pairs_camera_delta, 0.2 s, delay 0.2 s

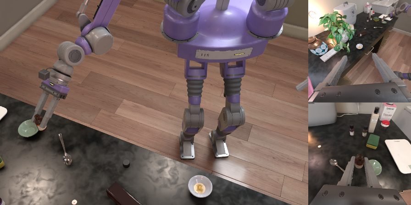R -366 60 1024, -44 90 6, -83 -43 36, 28. L 403 -8 821, -76 59 26, -37 -72 58, 80. Camera 927, 0 -64 -77

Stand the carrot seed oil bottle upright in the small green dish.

R: position x=-59 y=-5 z=+34 rotation rx=+0.0 ry=+3.3 rz=+3.7 grip=-10 | L: position x=+0 y=+0 z=+0
